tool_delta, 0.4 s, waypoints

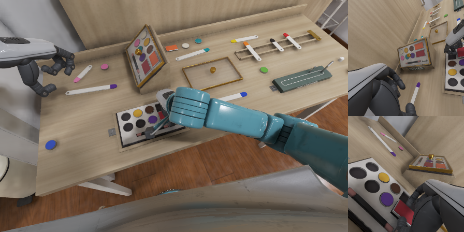R -23 457 256, -1 100 0, -35 -1 94, 15, tips 17 26 107, 17 66 108, 6 45 63. L -267 303 259, 0 100 0, -40 0 -92, 21, tips 17 -22 106, 17 -72 108, 6 -43 74. Base. Camera 466, 0 88 48, 100 0 0

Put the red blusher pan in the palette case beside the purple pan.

R500500504500500500502t500498500i500501500m500500501 L500500500500500500501t500500500i500500499m500500500
